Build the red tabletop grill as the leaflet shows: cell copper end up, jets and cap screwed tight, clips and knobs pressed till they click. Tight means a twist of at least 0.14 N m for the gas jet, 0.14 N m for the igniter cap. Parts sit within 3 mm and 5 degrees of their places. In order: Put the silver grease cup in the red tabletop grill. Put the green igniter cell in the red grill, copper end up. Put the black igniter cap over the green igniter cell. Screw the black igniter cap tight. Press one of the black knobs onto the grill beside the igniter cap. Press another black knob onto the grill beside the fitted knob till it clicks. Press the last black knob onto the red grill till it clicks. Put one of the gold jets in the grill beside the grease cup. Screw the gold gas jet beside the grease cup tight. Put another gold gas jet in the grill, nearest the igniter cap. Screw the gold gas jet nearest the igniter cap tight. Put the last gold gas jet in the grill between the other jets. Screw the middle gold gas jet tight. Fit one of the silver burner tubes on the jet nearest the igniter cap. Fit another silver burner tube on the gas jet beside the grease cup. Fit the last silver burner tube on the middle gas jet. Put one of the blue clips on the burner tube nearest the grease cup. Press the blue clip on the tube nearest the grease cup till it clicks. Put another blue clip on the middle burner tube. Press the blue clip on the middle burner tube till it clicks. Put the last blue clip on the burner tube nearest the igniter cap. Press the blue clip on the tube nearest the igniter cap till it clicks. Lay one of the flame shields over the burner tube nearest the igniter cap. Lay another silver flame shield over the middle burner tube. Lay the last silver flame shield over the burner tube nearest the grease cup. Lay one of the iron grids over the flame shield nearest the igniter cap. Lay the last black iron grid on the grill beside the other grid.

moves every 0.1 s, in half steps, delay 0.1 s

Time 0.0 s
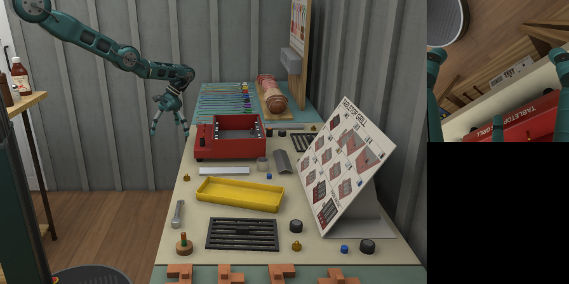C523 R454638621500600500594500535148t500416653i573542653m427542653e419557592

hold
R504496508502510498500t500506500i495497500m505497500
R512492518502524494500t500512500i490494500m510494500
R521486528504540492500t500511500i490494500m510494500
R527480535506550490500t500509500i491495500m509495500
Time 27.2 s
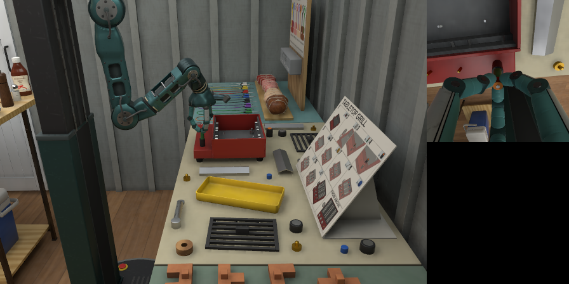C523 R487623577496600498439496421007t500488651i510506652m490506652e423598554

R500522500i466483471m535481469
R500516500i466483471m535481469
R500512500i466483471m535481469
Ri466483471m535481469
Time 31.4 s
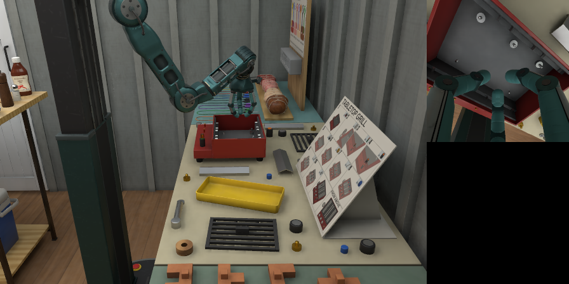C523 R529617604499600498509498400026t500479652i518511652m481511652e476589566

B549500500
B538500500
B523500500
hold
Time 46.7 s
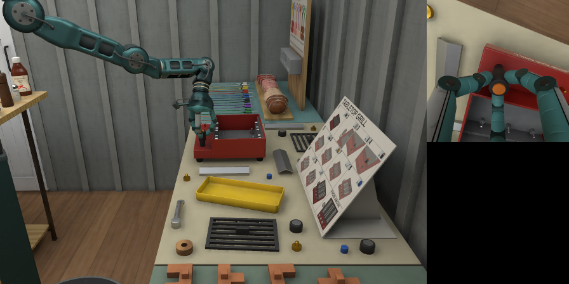C523 R486626577500600499522501597021t500483652i517510652m483510652e432554568

Ri476490486m524488485
Rt500514493i480492490m520490489
Rt500505498i492497497m508496497
R501502502500498500500t500499500i501500500m499500500
R501502502500496500500t500499500
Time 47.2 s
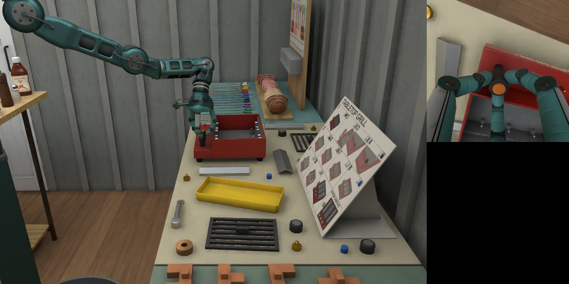C523 R486626577500600500522500597023t500482652i517510652m482510652e432554568

R501502502500492500500t500499500i501501500m499501500
R501502502502484501500t500498500i501501500m498501500
R501502502502474501500t500497500i503502500m497502500
R499502502500446500500t500497499
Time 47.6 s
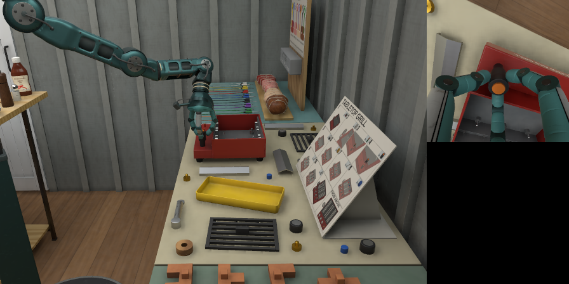C523 R487627577500600501511499599029t500478652i520511652m480512652e430558567

R499500502500418500500m499501500
R498500499500404500500t500498500
R498500499501400498500t500498501m499500500
R498500499501400498500
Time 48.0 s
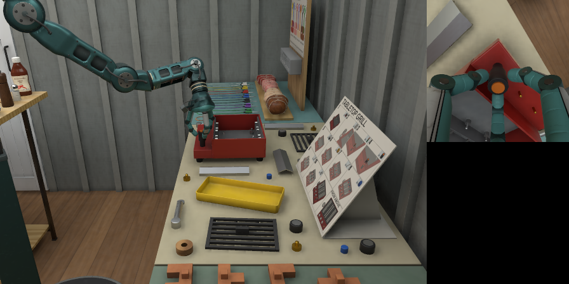C523 R487626577499600501457499590033t500476652i522512652m478512652e422569565

R499500498500400500500i501500500
R501500498500400500500t500499500
R501502498501400498500
R501500498501400498500
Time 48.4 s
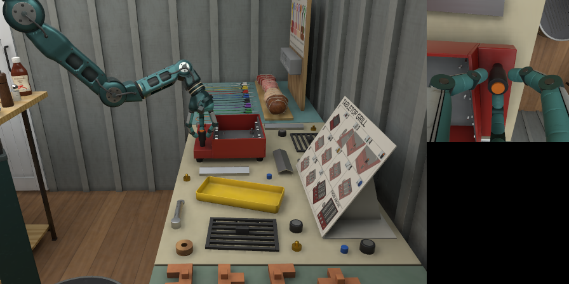C523 R487626578499600500408499539035t500474652i522513652m478513652e412579559

R499500498500404500500
R501500498501436498500
R500500500501474498500
hold
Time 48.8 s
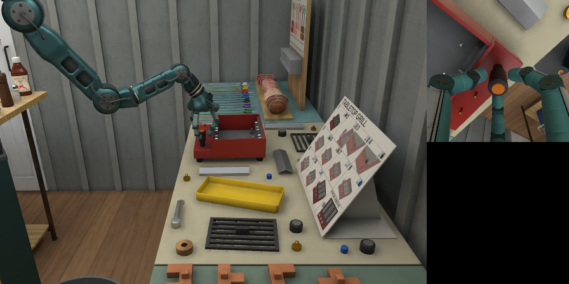C523 R487626577500600500401500485035t500474652i522513652m478513652e409583553

hold
R500500500
hold
Rt500505500i496498500m504498500
R498498499500504500500
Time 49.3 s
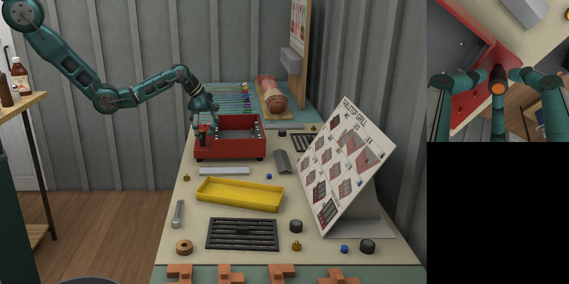C523 R487626577500600500401500485035t500474652i522513652m478513652e409583553

R498496499500512500500i496498500m504498500
R498496501500520500500t500502499i496498499m504498499
R500498500499540502500t500508497i490494495m511494495
R500500500499570502500t500509497i489494495m511494495
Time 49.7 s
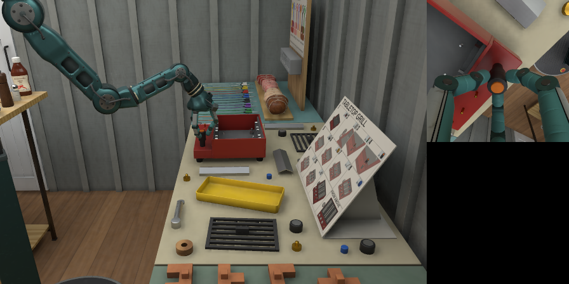C523 R486626577500600500400500496026t500478652i518510652m482511652e409583554

R500500500500592500500t500507497i493496496m508496496
R498500499498600499500t500508497i492495496m509495496
R498500499498600499500i491495495m510494495
R500498500500600500500t500509496i490494495m511493494
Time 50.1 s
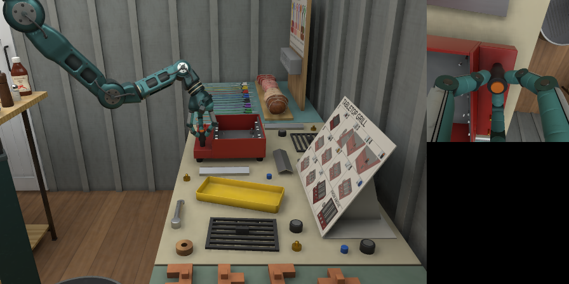C523 R486626577500600500413499549023t500479652i517510651m483510652e412580559

R500498500500600500500t500510495i489493494m512493493
R498500499499600502500t500512495i488492494m513492493
R498498499499600502500i487492493m514492493
R498498499500596500500t500513494i486491492m515491492
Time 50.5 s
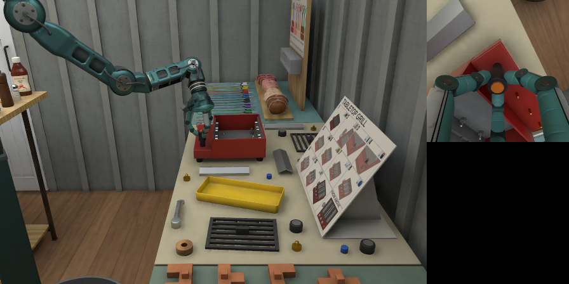C523 R487626578500600501467499594023t500480652i516509651m483510651e421569565

R498498499500582500500
R499498498499548502500t500512495i487492493m514491493
hold
hold
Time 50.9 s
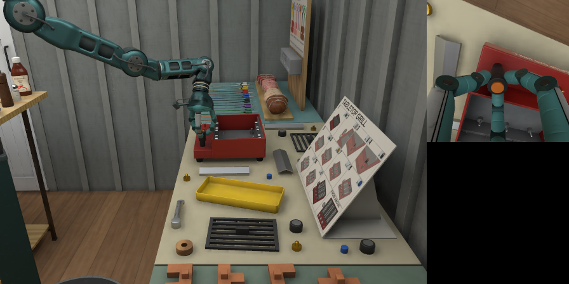C523 R487626577500600500522500598023t500480652i516509651m483510652e431555568

hold
R498498499500496500500t500507497i492495496m509494496
R498498499500492500500t500502499i498499499m502499499
R496498499500482500500t500499500i501500500m499500500
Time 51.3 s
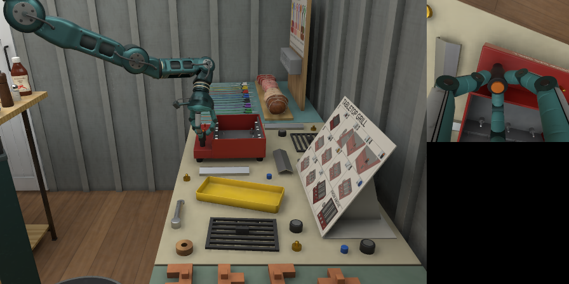C523 R487626577500600500522500598023t500480652i517510651m483510652e432554568

R498498499500468500500t500499500i501501500m499501500
R498500499502440499500t500498500i501501500m499501500
R500502500502414499500t500497500i502501500m499501500
R498502499500402500500m498501500
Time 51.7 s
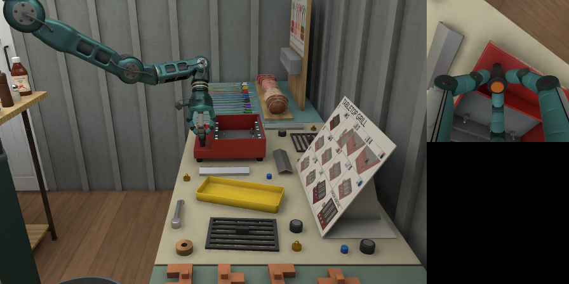C523 R486626577500600501491499600028t500478652i519511652m481511652e427562567

R500500500498400499500t500498500i502501500
R500500500501398498500i502501500m498501500
R501500498501398498500t500499500i502501500
R499500498501400498500t500499500
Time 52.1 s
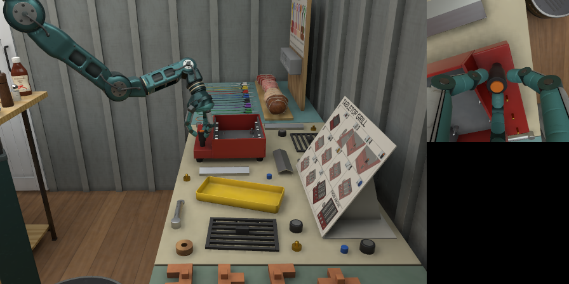C523 R486626578499600501426499568032t500475652i521512652m479512652e416575562

R499500498501400498500i501501501
R501500498500400500500
R501500498500406500500
R502500499501440498500
